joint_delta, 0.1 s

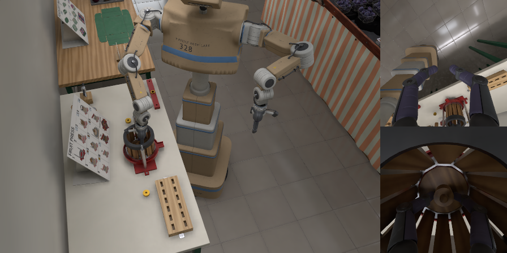R joints 77 7 -127 55 -54 2 -64, 454 -232 83, 7 -12 -99, -87 -50 0, 33, tips 0 -24 145, 0 25 146. L joints 114 48 -119 106 -75 12 -33, 377 353 311, 0 0 -100, 100 1 0, 24, tips 0 20 146, 0 -20 147. Torso joints 657. Base. Camera 1438 280 1537, -62 -15 -77, -24 97 1

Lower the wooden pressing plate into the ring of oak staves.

R492494496484506503495485t500529487i500457477 L500500500500500500500501t500500500i500499500 B500500500
